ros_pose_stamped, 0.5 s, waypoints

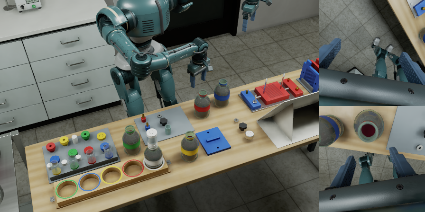R 412 -3 998, 0 0 -100, 0 -100 0, 64. L 371 420 1119, 1 -1 -100, 29 -96 1, 110. Base. Camera 1334 -1057 2169, -55 47 -69, 68 73 -3
right_pose: {position: {x: 0.4122, y: -0.0034, z: 0.9983}, orientation: {x: -1.000, y: 0.000, z: 0.000, w: 0.001}}
right_gripper: {position: 0.0641}
left_pose: {position: {x: 0.3715, y: 0.4204, z: 1.1191}, orientation: {x: 0.989, y: 0.148, z: 0.004, w: 0.003}}
left_gripper: {position: 0.1100}
base: {forward: 0.0000, left: 0.0000, turn_left: 0.000}

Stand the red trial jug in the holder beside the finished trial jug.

right_pose: {position: {x: 0.4358, y: -0.0034, z: 0.9843}, orientation: {x: -1.000, y: 0.000, z: 0.000, w: 0.001}}
left_pose: {position: {x: 0.3714, y: 0.4200, z: 1.1191}, orientation: {x: 0.989, y: 0.148, z: 0.004, w: 0.002}}
base: {forward: -0.0002, left: -0.0001, turn_left: 0.000}
